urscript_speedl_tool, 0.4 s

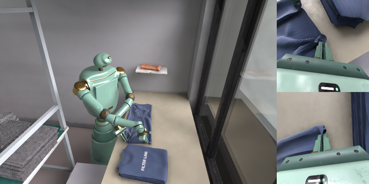R 82 1059 1065, 37 92 10, -18 18 -97, 6. L -106 1059 1085, 50 79 -34, -72 17 -67, 7. Base. Camera 1877, 0 47 88, 100 -1 0

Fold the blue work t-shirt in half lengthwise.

speedl(in_tool([0.007, -0.007, -0.016, 0.00, 0.00, -0.07]), a=5) # right
rq_move(239) # right
speedl(in_tool([0.007, -0.007, -0.016, 0.00, -0.01, -0.02]), a=5) # left
rq_move(239) # left
set_base([0.000, 0.000, 0.000])
